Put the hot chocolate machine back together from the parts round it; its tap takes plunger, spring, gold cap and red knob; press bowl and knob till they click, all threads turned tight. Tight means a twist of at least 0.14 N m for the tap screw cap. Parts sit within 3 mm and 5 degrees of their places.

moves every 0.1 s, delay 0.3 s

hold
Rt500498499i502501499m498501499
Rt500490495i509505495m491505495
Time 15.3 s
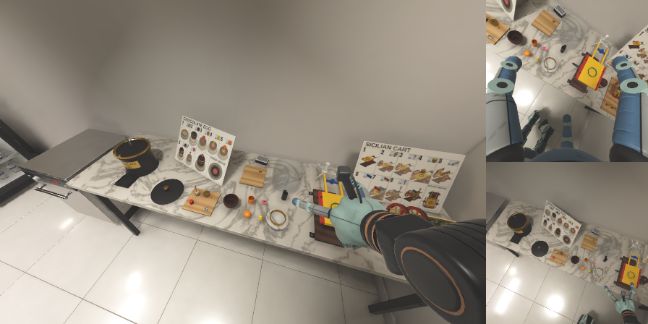C543 R554588302506573569598509482142t500418647i571541647m429541647e552514177

Rt500481488i518510489m482510489
Rt500477483i522513484m478513484
Rt500482485i517510486m483510486
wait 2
Ri502501498m498501498
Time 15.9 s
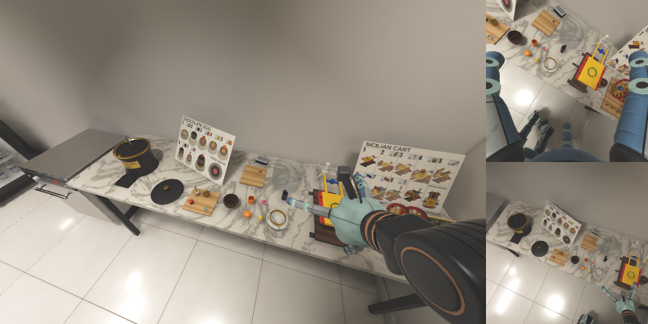C543 R554588302506573569598509482142t500398633i589551635m411551635e552514177

hold
B501501501
B502504502
B504508504
B506513506
B507517508
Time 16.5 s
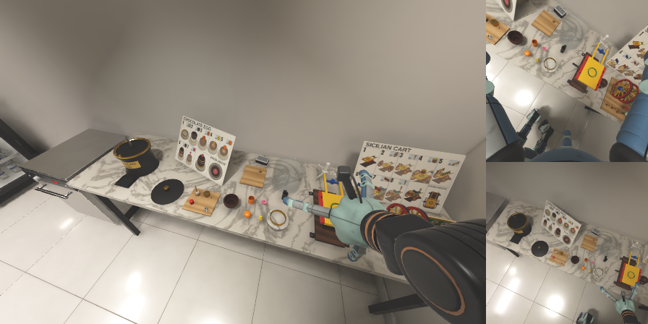C543 R554587302506573569598509482142t500391627i595555629m405555629e552514177

B509520510
B511523512
B512526513
B514530515
B515532516
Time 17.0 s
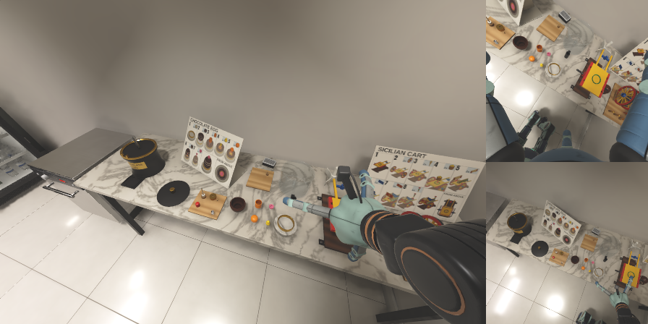C543 R554587302506572569598509482142t500391627i596555629m404555629e552514176

B515534517
B516535518
B517537519
B517538519
B517538519
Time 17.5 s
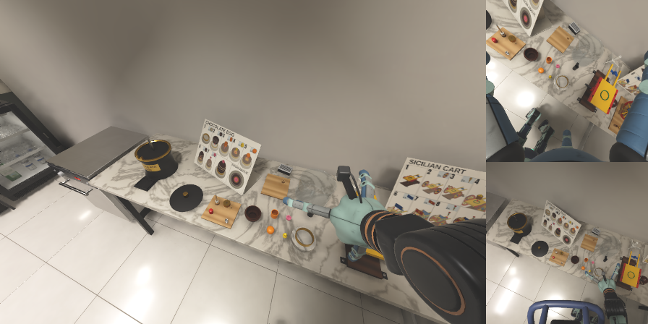C543 R554588302506573569598509482142t500391627i596555629m404555629e552514177

B517539519
B517538519
B516536518
B516534518
B515533517
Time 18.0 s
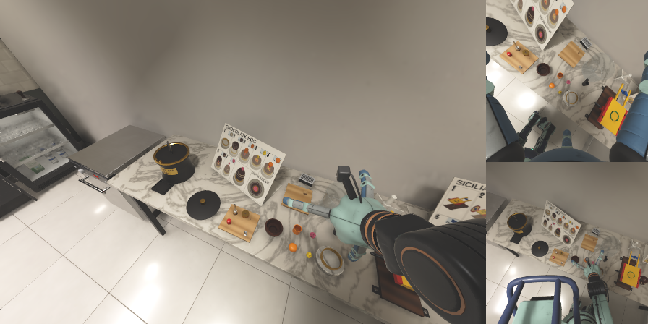C543 R554588302506573569598509482142t500391627i596555629m404555629e553514175

B514531515
B513528514
B512525513
B510521511
B508518509
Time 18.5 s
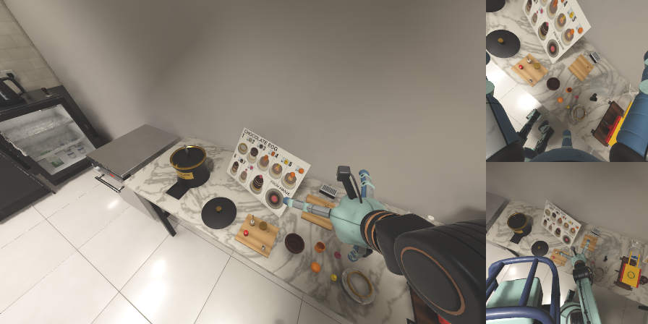C543 R554588302506573569598509482142t500391627i596555629m404555629e553513175

B506514507
B505510505
B503506503
hold
hold
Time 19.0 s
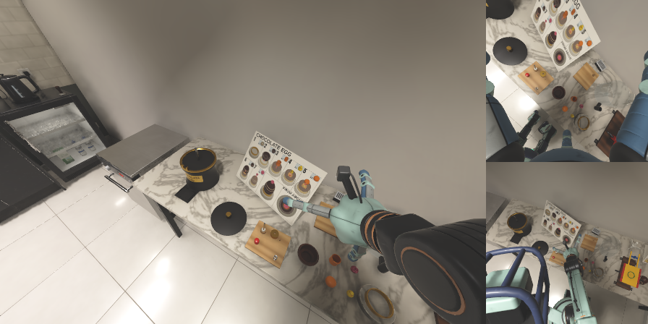C543 R554587302506573569598509482142t500391627i596555629m404555629e552513177

R501500499t500501501i499499501m501499501
R508503502498502499500t500503502i496498503m504498503
R517507504496503498500t500510507i486492511m514492511
R529512507492505496500t500504503i495497504m505497504
R540516509489506495500t500499500i501501499m499501499
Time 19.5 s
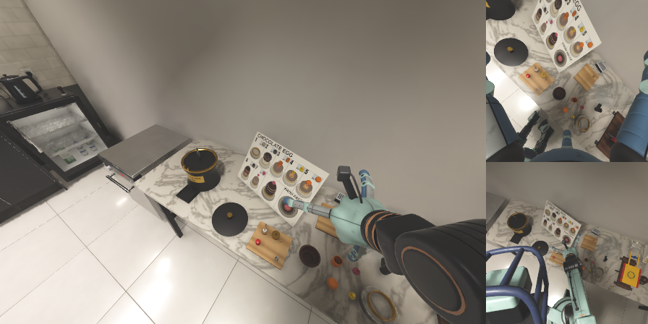C543 R555588302506573568598508482142t500392628i595555629m405555629e552514177

R549519511486506495500
R554521511484505495500
R556523512482503495500i502501498m498501498
R556523512482501497500
R555523512483499499500
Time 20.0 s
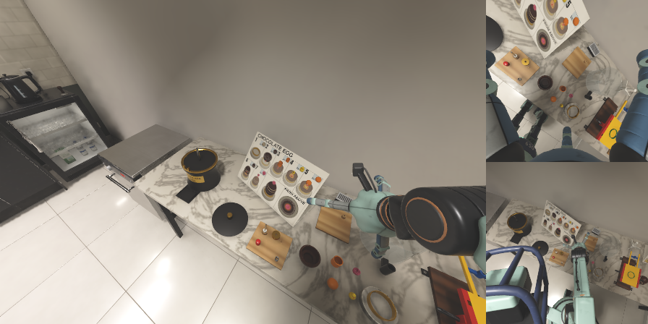C543 R578597306518585549596495472142t500394630i592553632m408553632e549510198

R555524512483497500500
R555526511484496502500
R554527511486496504500
R554528511488494505500
R553529511490494505500
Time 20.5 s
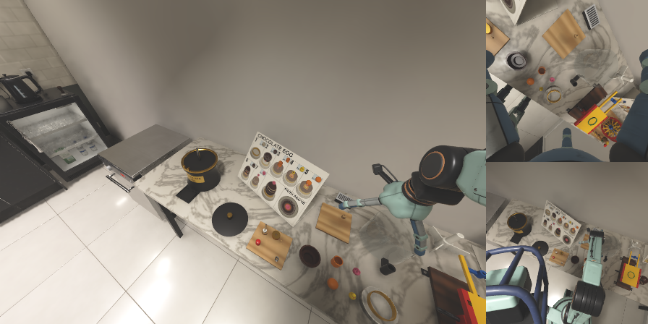C543 R605609311518596522597487478142t500394630i593553631m407553631e557514223

R552529511492494505500
R551530511495494505500
R548532510497495505500
R542532508498496504500
R532531506499497502500
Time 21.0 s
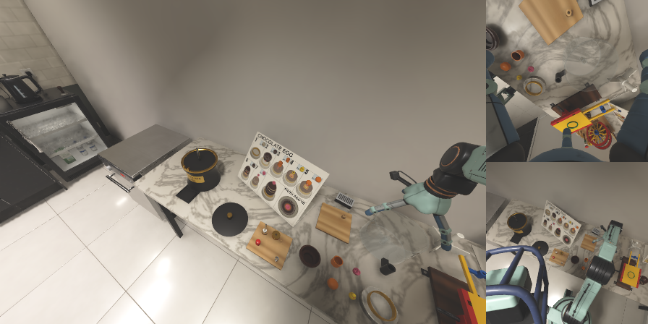C543 R637627317505600503600495492142t500394630i593553631m407553631e584535251

R521528504499498501500
R510522502
R503516501
R500507500
R499502500
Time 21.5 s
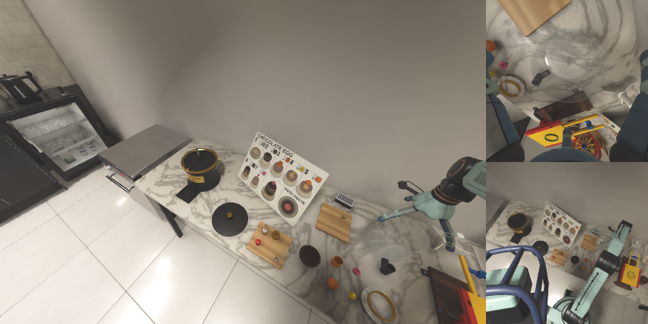C543 R652643320499600500600501497142t500394630i593553631m407553631e597553260

hold
R500500500
hold
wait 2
R502507500
R503515500
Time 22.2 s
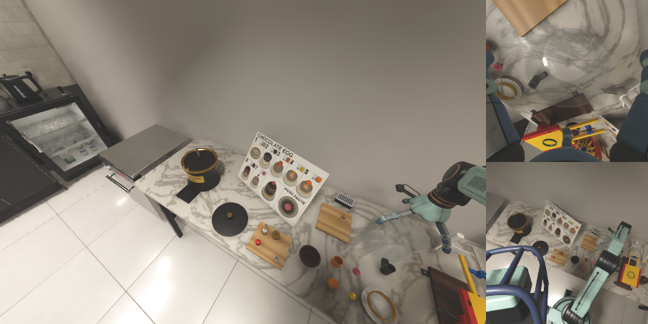C543 R653645320500600500600500497142t500394630i593553631m407553631e597553260

R503521501
R501523500
R500519500
R500514500
R500507500
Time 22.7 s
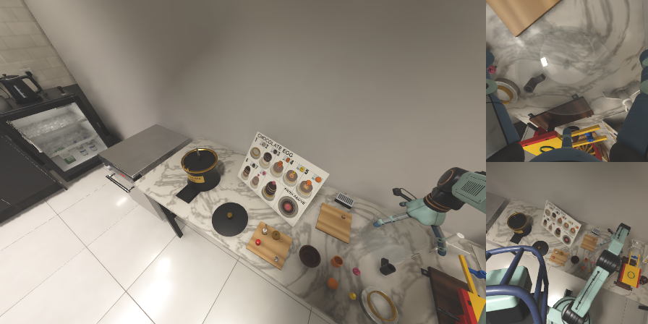C543 R654652320500600500600500497142t500394630i593553631m407553631e599556261

R500502500
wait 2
Rt500514510i489494508m511494508
hold
Rt500513510i490494508m510494508
Rt500510507i491495507m509495507
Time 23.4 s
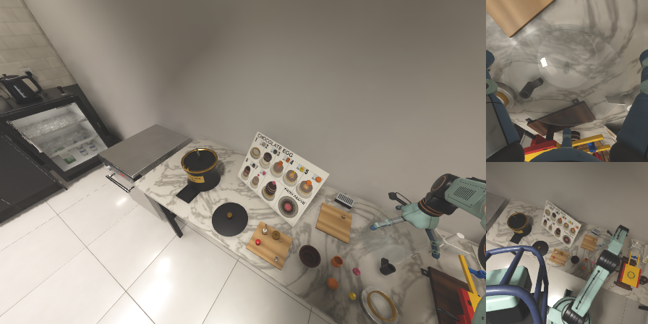C543 R654657320500600500600500497142t500394630i592553631m408553631e600559262

Rt500499500
Rt500505502i488493506m512493506
Rt500518506i472484509m528483510
Rt500533509i456475509m545474509
Rt500533508i457475508
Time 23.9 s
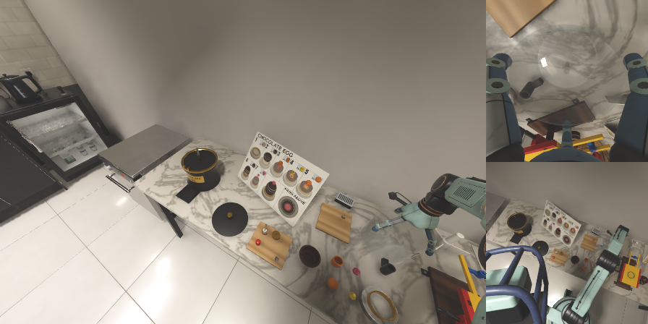C543 R654657320500600500600500497142t500407641i580547641m419547640e600558262

Rm544475508
Rt500532508
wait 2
R499491500i459476508m542474508
R497481500
R488468500501498500500
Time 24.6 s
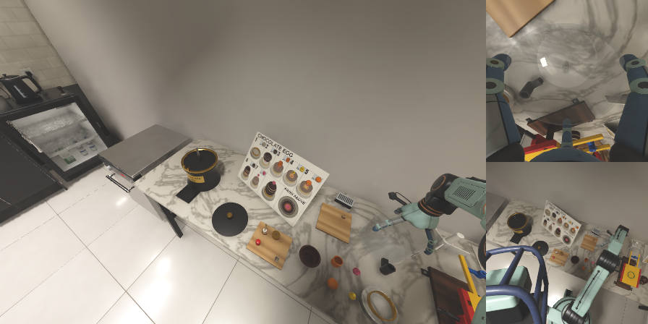C543 R654657320500600500600500497142t500409640i577544641m423545641e600559262

R477458498500497500500
R467455497500495500500t500533509m541474508
R460457497500493501500
R456458498499492501500
R455459497499491500500
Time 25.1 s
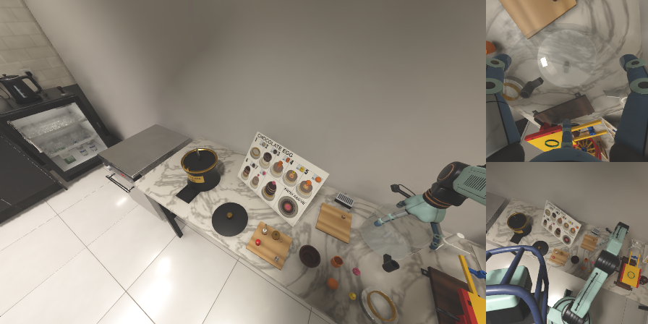C543 R647642320501600501600499500142t500409640i577544641m423545641e595550259

R455461497499491500500i461475508m540473508
R454460498500490501500
R454461501500489501500
R454462504499489501500
R454465508499490501500
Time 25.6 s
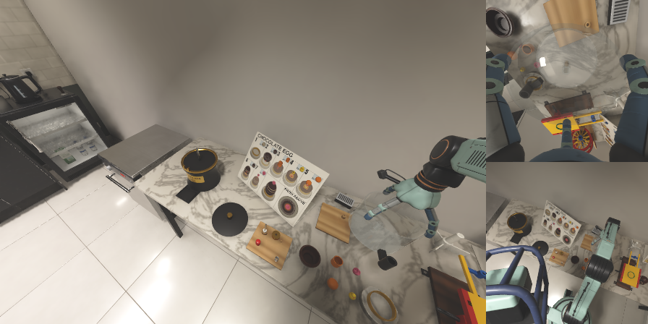C543 R620618318501600501598499519142t500409640i577544641m422544641e575529248

R453465512500489501500
R453467516500489501500t500535509i462475508m539473508
R454469520499490500500
R454471524499490500500
R455473526500491501500
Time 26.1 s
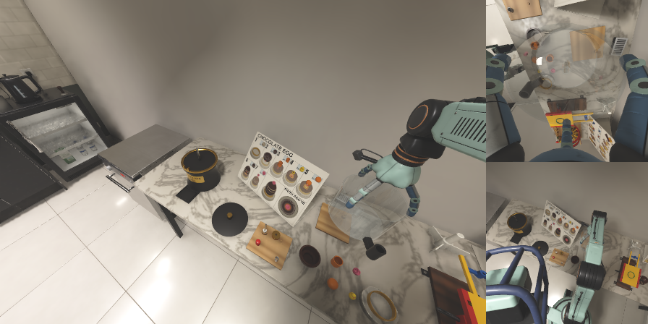C543 R594599324500600501592499539142t500409640i577544642m422544641e564522243

R456474526500492501500
R458475525500493501500
R464479522500495501500
R471483517500496501500t500536509i463475508m538472508
R480487512500497500500
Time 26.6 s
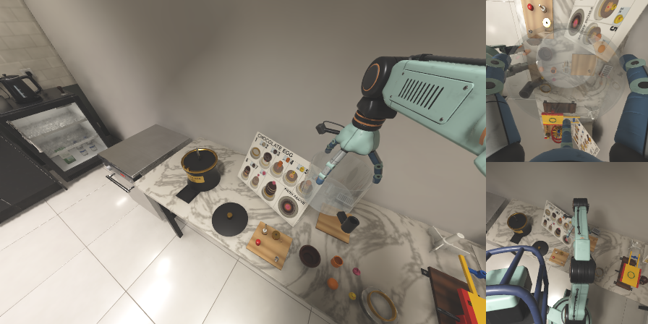C543 R572586336500600500585500553142t500408640i577543642m422544641e558525249

R487491508
R494495503
R498498501
Ri464475508
hold
